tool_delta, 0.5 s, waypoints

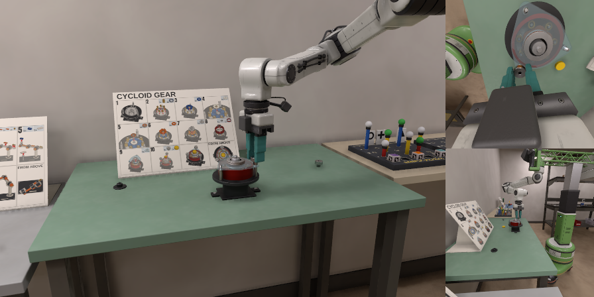R 87 271 869, 0 100 0, -49 0 87, 25. Base. Camera 389, 0 28 96, 100 1 0

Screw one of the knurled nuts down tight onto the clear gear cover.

R500501500500500568475 B500500500
